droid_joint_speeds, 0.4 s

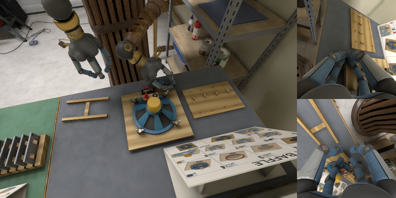R joints -16 -32 11 134 13 -95 -85, 328 -214 147, 11 13 -98, -7 99 13, 36, tips 0 -28 179, 28 0 179, 0 28 179, -27 0 179. L joints -27 -6 -23 85 -52 -95 -80, 443 103 37, 44 64 -62, 47 42 77, 6, tips 0 9 179, 8 -3 180, 1 -17 178, -19 1 177. Torso joints 623. Base. Camera 860 -174 621, -53 18 -83, 39 92 -4

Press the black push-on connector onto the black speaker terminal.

[0.00, 0.00, 0.00, 0.00, 0.00, 0.00, 0.00, 0.82, 0.000, 0.000, 0.000, 0.000, 0.000, 0.000, 0.000, 0.000, 0.000, 0.000, 0.000, 0.000, 0.00, -0.01, 0.00, 0.04, 0.01, 0.00, -0.02, 1.00, 0.000, -0.007, -0.005, -0.008, -0.001, -0.005, 0.000, 0.008, -0.005, 0.006, 0.000, -0.005, 0.000, 0.000, 0.000, 0.000]
